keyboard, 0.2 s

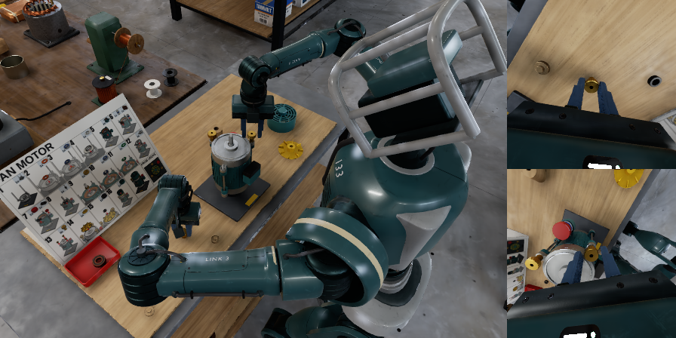R 14 746 777, -1 100 1, 100 1 1, 34. L -179 936 562, -1 100 1, -100 -1 5, 25. Base. Camera 979, 2 76 65, 100 -3 0

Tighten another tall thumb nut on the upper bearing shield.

R> q25 L> x25
